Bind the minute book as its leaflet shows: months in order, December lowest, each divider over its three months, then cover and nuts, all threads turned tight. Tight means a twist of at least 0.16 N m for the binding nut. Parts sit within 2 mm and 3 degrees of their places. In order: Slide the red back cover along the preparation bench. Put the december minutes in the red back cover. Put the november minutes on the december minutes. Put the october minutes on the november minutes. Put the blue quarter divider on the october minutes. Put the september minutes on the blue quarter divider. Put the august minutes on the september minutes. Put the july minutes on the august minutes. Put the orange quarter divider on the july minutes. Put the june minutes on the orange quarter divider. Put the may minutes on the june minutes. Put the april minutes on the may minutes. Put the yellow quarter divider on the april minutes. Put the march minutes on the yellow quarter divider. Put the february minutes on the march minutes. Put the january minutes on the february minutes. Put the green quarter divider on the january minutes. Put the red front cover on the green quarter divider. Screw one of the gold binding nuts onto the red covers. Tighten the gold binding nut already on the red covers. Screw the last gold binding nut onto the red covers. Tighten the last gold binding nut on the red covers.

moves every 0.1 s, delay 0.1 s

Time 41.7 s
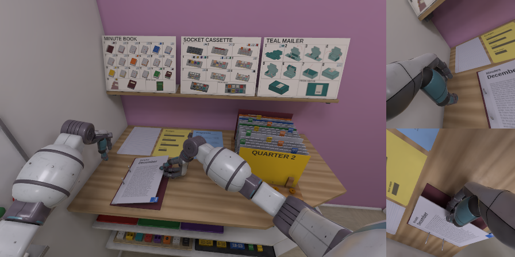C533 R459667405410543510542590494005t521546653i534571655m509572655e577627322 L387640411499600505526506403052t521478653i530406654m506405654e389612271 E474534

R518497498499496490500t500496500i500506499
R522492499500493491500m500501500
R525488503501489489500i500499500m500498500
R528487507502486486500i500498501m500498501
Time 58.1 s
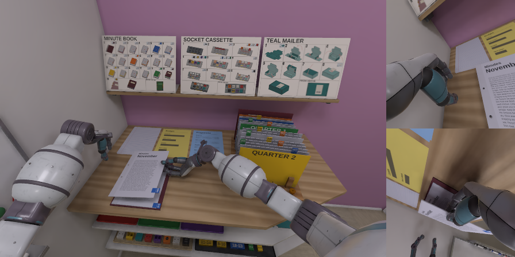C533 R459660408401492511491599493000t521550653i533567654m509569654e588628316 L387640410499600505526506403052t521478653i530406654m506405654e389612270 E474534

R499504500499500496500
R499503500499501494500
R498501501500500493500
R497502500499500492500
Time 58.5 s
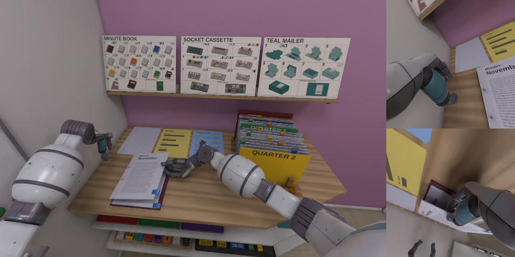C533 R459663408401500511500600492000t521550653i533567654m509568654e588626318 L387640410499600506526506403052t521478653i530406654m506405654e389612271 E474534

R498501501499500493500
R498502500499500495500
R499501500500500497500
R500500500
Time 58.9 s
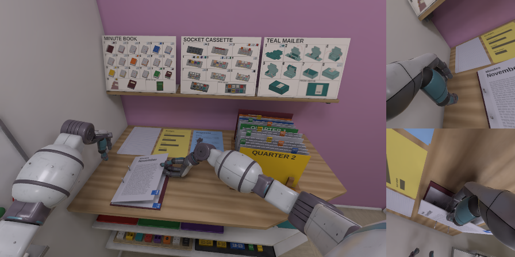C533 R458664408401509511508599491000t521550653i533567654m509568654e587624321 L387640410499600505526506403052t521478653i530406654m506405654e389612270 E474534

hold
hold
R501501500499500495500t503521492i499493497m499491496
R501502499499500491500t501507498i500498499m499497499
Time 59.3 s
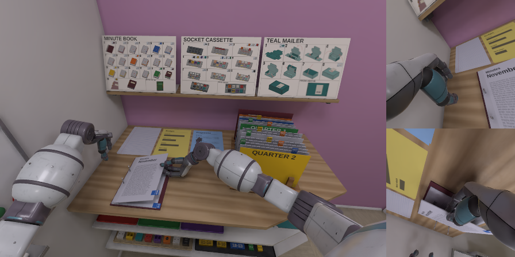C533 R458664408401510511509599491000t521550653i533567654m509568654e587623322 L387640410499600505526506403052t521478653i530406654m506405654e389612270 E474534

R501501500499500487500t500499500i500501500m500501500e497485516
R501503499498500484500
R501501500498500482500t500499500i499501500
R502502499498500482500m500500499
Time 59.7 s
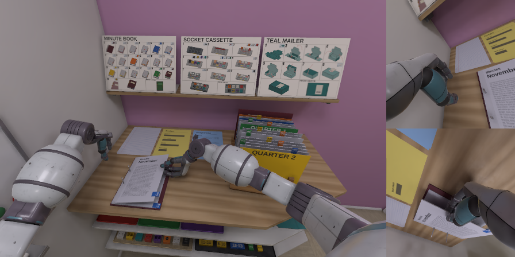C533 R459666408405529511528595489001t521548653i533568654m509570654e585617329 L387640411499600506526506403052t521478653i530406654m506405654e389612271 E474534

R505501499498500484500t500497500i500503500m500503500
R510499498499499487500t501493500i500507500m500506500
R517496497501497490500i501508500m500507500
R523492498504495491500m499505500
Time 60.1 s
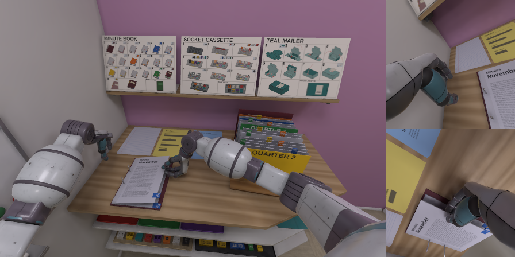C533 R462667407413549510548587488011t521543653i533573654m509575654e584612333 L387641410499600505526506403052t521478653i530406654m506405654e389612270 E474534

R528488498507491490500i501501500m500501500
R530484499509487488500m500498500
R531481500510485485500i500498500e519474509
R531480501511483484500m500498500
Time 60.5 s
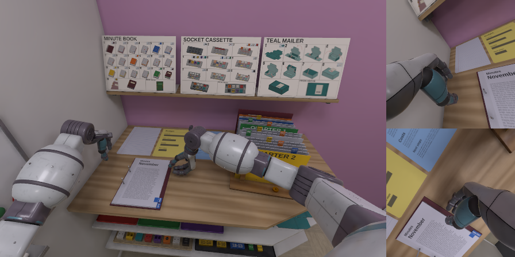C533 R475662407421561504561579505015t522541653i534576654m509577654e592604335 L387640411499600506526506403052t521478653i530406654m506405654e389612271 E474534

R531479501512483483500
R531480501512483483500
R531479501512483483500
R532480501512483483500
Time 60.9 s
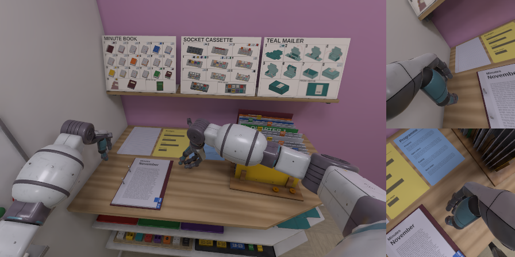C533 R491653407441580499574556538014t522541653i534575654m509575654e600594337 L387640410499600505526506403052t521478653i530406654m506405654e389612271 E474534

R532480501512483484500
R531480501511483484500
R531480500511483483500e521476498
R531480500512483483500
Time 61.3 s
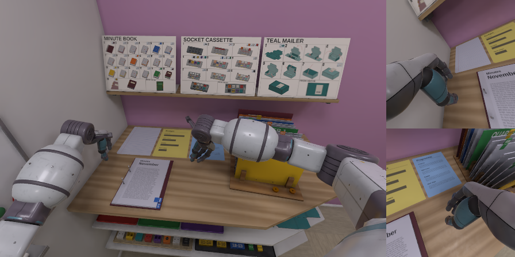C533 R503646407459591500572533561014t522541653i534575654m509575654e608585337 L387640410499600506526506403052t521478653i530406654m506405654e389612271 E474534

R531480500512483484500
R531481499512483484500
R532482499512483484500
R532482499512483484500
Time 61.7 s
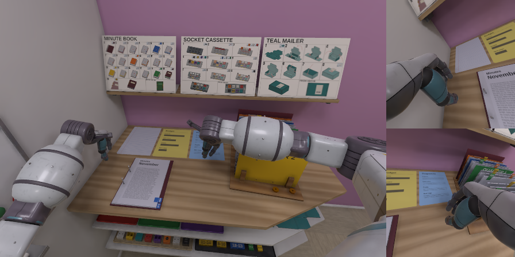C533 R517637408481598510559504581014t522541653i534575654m509575654e619576333 L387640411499600505526506403052t521478653i530406654m506405654e389612271 E474534

R532482499512483484500
R531483498512484484500
R531485498511485486500
R530488498509487488500
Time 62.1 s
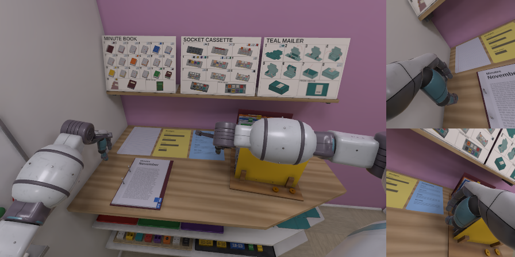C533 R533629408501596526532475591014t522541653i534575654m509575654e630567325 L387640411499600506526506403052t521478653i530406654m506405654e389612271 E474534

R526493498507491491500
R519497498504494495500
R511500499502497498500
hold
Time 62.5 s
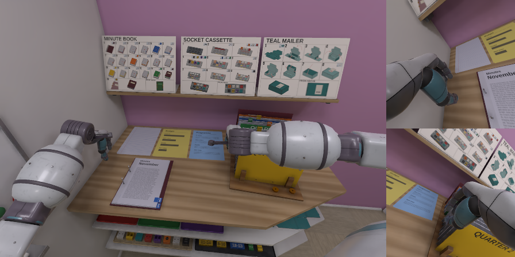C533 R542627407507594533520466592014t522541653i534575654m509575654e637562319 L387640411499600506526506403052t521478653i530406654m506405654e389612271 E474534

hold
R499500500
R500499500
R504499499
